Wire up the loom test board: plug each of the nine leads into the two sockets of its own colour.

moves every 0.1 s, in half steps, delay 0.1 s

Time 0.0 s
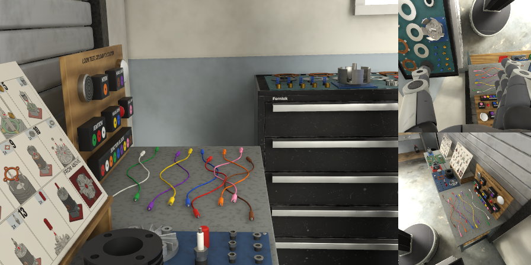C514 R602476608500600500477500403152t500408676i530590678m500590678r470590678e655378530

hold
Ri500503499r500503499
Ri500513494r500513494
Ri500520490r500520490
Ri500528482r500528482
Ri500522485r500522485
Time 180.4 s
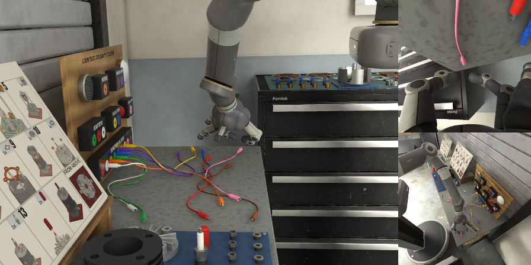C514 R529595591525575562414488549016t500479658i530624657m500519660r470625657e526478475

R498528498
R500520498
R500510500t500504500m500496501
R500504500t500505500
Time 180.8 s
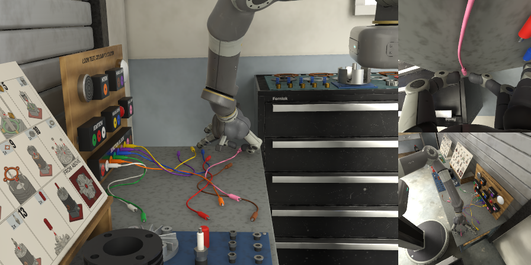C514 R529600591524575562413488548015t500480658i530624657m500518660r470625657e525482476

Rm500495500
R500502500t500504500m500495500
Rt500504500m500495500
R502504500m500495500
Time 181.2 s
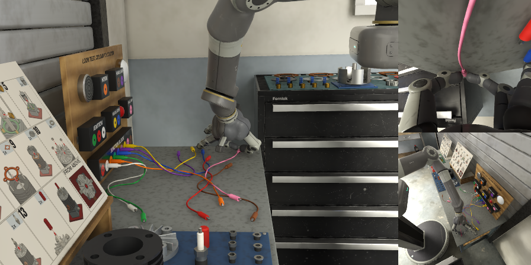C514 R529600591524575562413488548004t500485658i530624657m500512660r470625657e525482476

R500506500t500504500m500495500
R500506500t500503497i500499501m500492495r500498501
Rt500512492i500494505m500479485r500493506
R500500500t500519485i500493506m500468473r500493506
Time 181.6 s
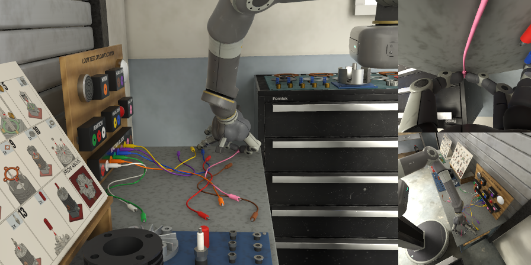C514 R529601591524575562413488548003t500485658i530623658m500512661r470623658e525483476

R500496500t500522484i500492506m500465470r500492506
R502488500t500523483i500492506m500464469r500492506
R502482500i500492506m500463469r500492506
R500476502i500492505r500492505
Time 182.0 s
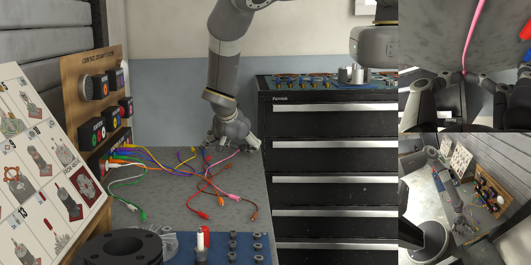C514 R529599591524575562413488548003t500486658i530614665m500512661r470613666e525481476

R498474502i500492505r500492505
R500476500i500492505r500492505
R500480498i500492505r500492505
R500488500i500492505r500492505
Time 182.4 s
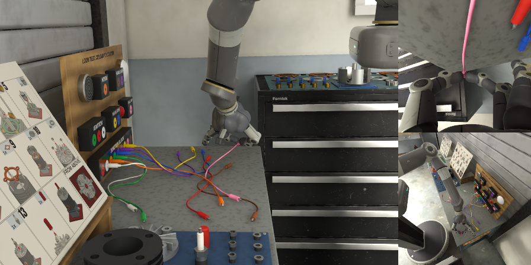C514 R529593591524575562413488548002t500486658i530605671m500511662r470604672e526476475

Ri500491504r500492504
hold
Ri500495502
R500498500r500498501
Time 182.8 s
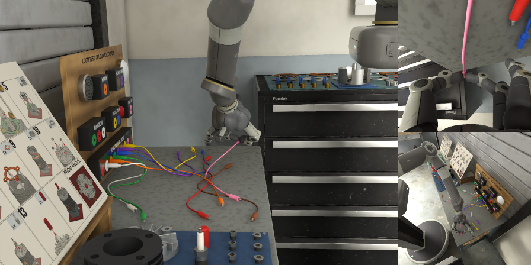C514 R529593591524575562413488548002t500486658i530596675m500511662r470596676e526476475

R500492500
R498486498500498502500
R490478494504494506500
R484476490506488512500
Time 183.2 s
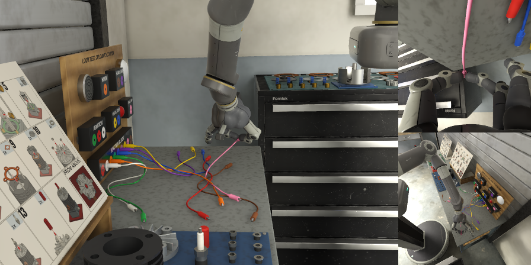C514 R528590590521575563413486546002t500486658i530595676m500511662r470595676e527473474

R474474484508478518500
R468474482508472520500
R458474479508462518500
R448474475506452514500
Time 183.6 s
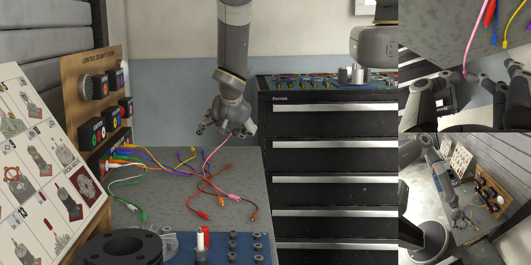C514 R520584587496572569408471525002t500486658i530595676m500511662r470595676e528459476

R438480473502444508500e497430560
R432486477500438502500
R430496481500436500500
R432502485500436502500
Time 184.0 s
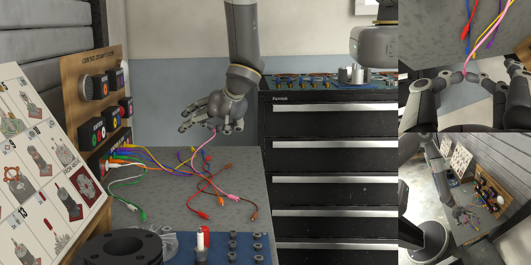C514 R505581581464571561407468482002t500486658i530595676m500511662r470595676e527447489

R436506489500436502500
R436508489498434502500
R436510491498434500500
R434510491500436500500
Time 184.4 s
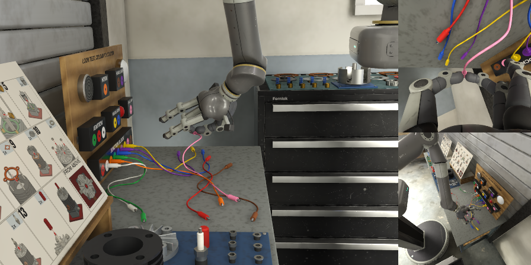C514 R490582578439570537426468440002t500486658i530595676m500511662r470595676e524447506

R432508491500436500500
R428508491498434500500e491526568
R426510493498436500500e491534562
R424512493500440500500
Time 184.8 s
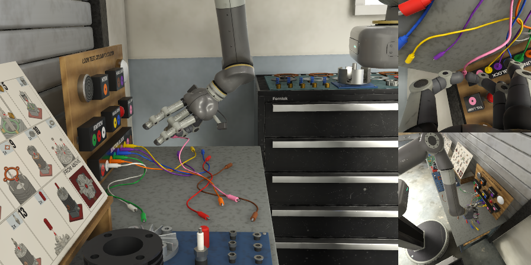C514 R473584575429570504463467413002t500486658i530595676m500511662r470595676e522452519

R424510493500444502500
R428508495498452502500
R438508499498466500500t500523483m500463467
R450506501500480500500
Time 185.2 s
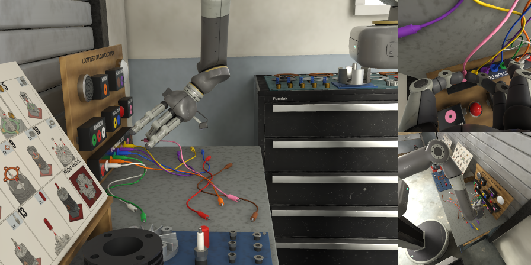C514 R458586573431569479496467406002t500486658i530595676m500511662r470595676e521460529

R464504502500490500500
R478502502
R490500502
hold
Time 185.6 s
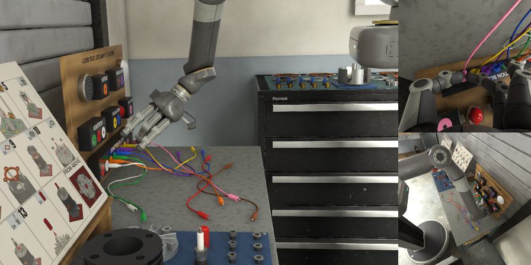C514 R452586573432569475500467406002t500486658i530595676m500511662r470595676e521463530

hold
R496502502
R494504504
R492502504
R492500502
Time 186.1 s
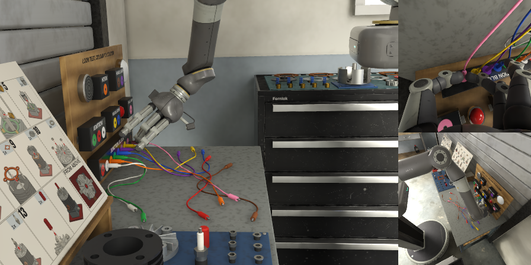C514 R451587573432569475500467406002t500486658i530595676m500511662r470595676e521463531

R492500502
R492500502
R490500502
R490498500e498506494
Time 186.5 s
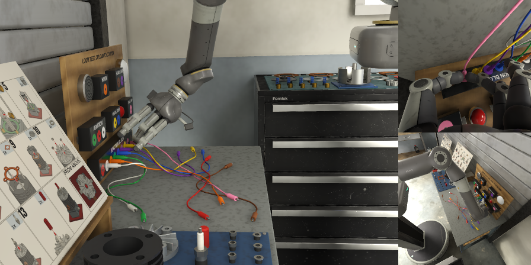C514 R450587573432569475500466406003t500486658i530595676m500511661r470595676e521464531

R490498500
R488498498
hold
hold
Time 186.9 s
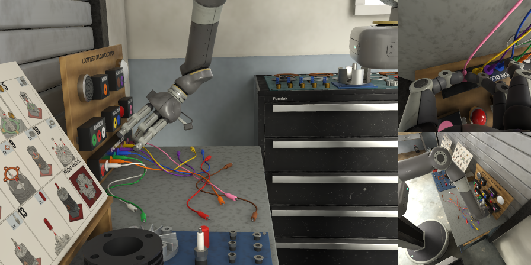C514 R450587573433570476500467406003t500486658i530595676m500511661r470595676e521464530

R494498500
R500498500
R502500500
R504500500
R500500500
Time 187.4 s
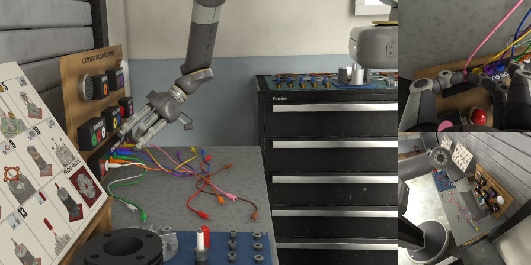C514 R450587573432569476500467406002t500486659i530595676m500511662r470595676e521464530

R496500500
R494498500
R492498500
R490498500
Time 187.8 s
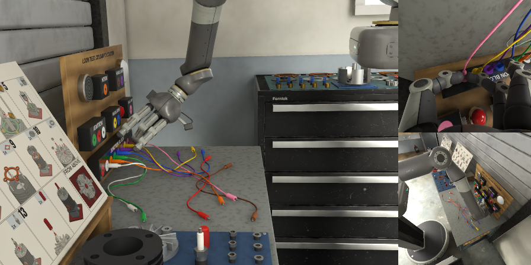C514 R450587573432570476500467406002t500486659i530595676m500511661r470595676e521464530

hold
R490498498
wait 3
R488498498
R486496498
hold
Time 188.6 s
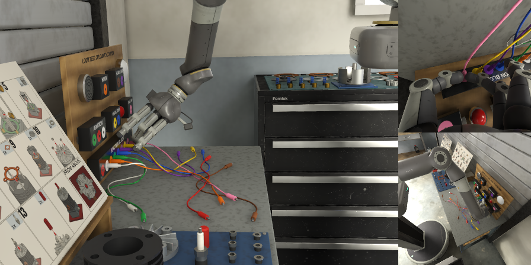C514 R450587573433570476500467406002t500486659i530595676m500511661r470595676e521464530

hold
R490496498
R494496498t500518489m500470476
Rt500506496m500488493
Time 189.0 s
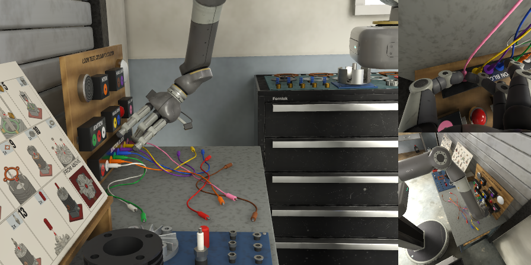C514 R450587573433570476499467406002t500486659i530595676m500511661r470595676e521464530

Rt500499500m500501500
Rt500498500m500502500
Rt500496500m500504500
Rt500495500m500505500
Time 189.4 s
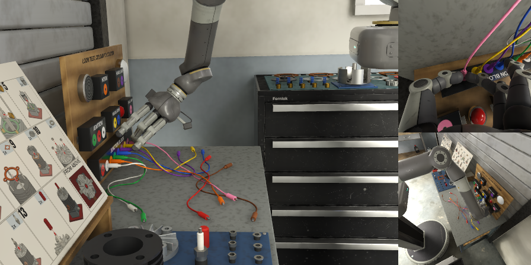C514 R449586573432569476500467406004t500484659i530595676m500512661r470595676e521464530

Rt500495500i500514493m500506500r500514492
Rt500497499i500520489m500504499r500517491
Ri500520488r500517490
Ri500516489r500512492
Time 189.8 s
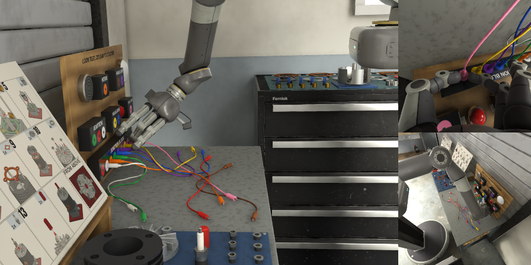C514 R449586573432569476500467406015t500480658i530610669m500518661r470607670e521464530

R500498498498500502500i500511491r500512491
R500504496494496508500i500508494r500514490
R500512496488494514500t500505500i500504497m500495499r500515488
R498516498486494516500r500507494
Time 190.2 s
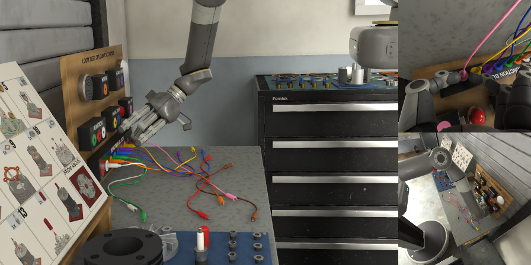C514 R449587572430566472503464407015t500480657i530622660m500518660r470621660e521466535

R496512498488494514500m500495500r500502498
Rt500499500m500495500
Rt500506496i500499501m500487493r500498501
Rt500515490i500496504m500475482r500496504
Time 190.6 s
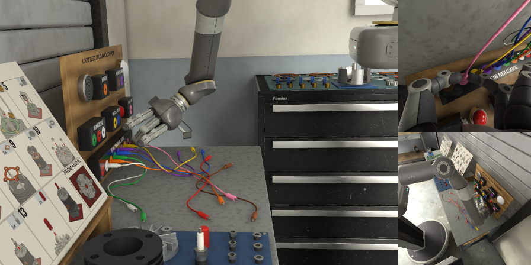C514 R448589572426558466509459409007t500483658i530624658m500513661r470623658e522470540

Rt500522485i500492507m500468473r500493506
R500500498i500491507m500470476r500492506
Rt500523485i500492506m500469476r500492506
Ri500492506r500493505
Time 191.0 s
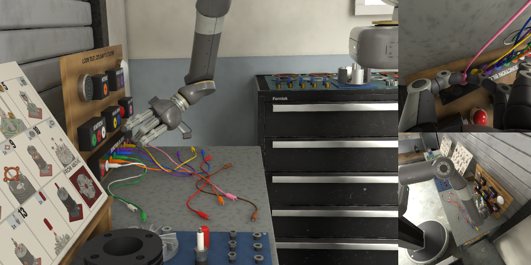C514 R448589572426559466509458409004t500483657i530616665m500511658r470615665e522470540

R500494496500500492500i500492505r500493505
R498490494498500484500i500492505m500468476r500494504
R494492492498500486500i500496503
R488494494i500495503
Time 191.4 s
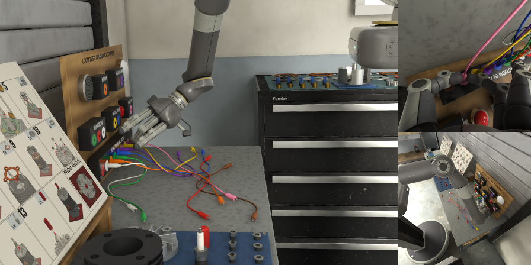C514 R448589572431564466505457410004t500484657i530606671m500511659r470607671e522468538

R484494494r500498501
R478494494i500501499r500498501
R474494494500498502500
R472494494m500468475r500498501
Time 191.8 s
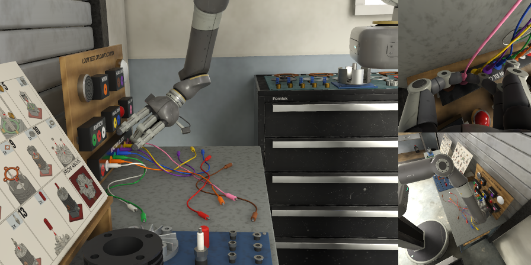C514 R448589572432565466504457410004t500484657i530600675m500511659r470604672e522469538

R470494494
R468494494r500497501
R468494492
R472494494r500497501
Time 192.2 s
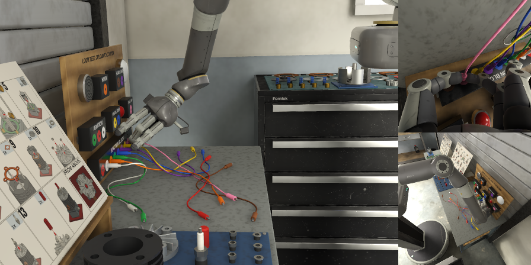C514 R447589572432565466505458410004t500484657i530603673m500511658r470601674e522469538

R482494494r500496502
R492494492
R496494492r500496502e498498492
R500494492
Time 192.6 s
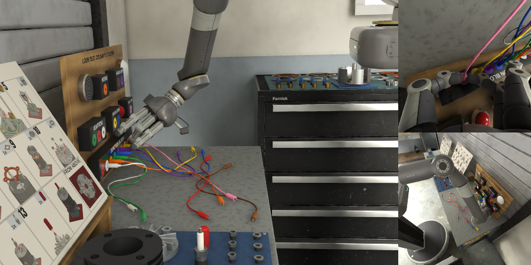C514 R447589572431564466505457410004t500484657i530603673m500511659r470597675e522469538

hold
hold
R500498500500500500500
hold
R502498498
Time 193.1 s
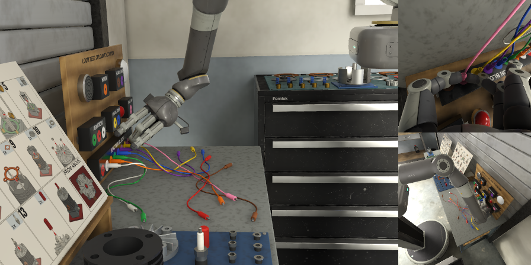C514 R447589572431564466505457410004t500484657i530603673m500511659r470596676e522469538

hold
R500500500
hold
hold
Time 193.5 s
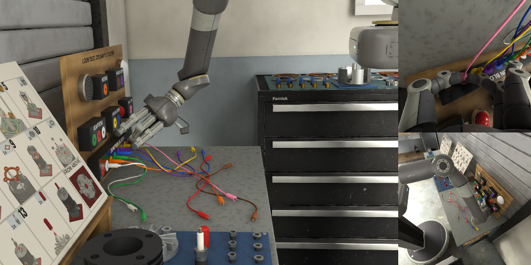C514 R447589572431564466505457410004t500484657i530603673m500511659r470596676e522469538

hold
Rt500522485i500506496m500469476
R500498498t500511493i500502499m500483490
R500496494t500499500i500501500m500499500
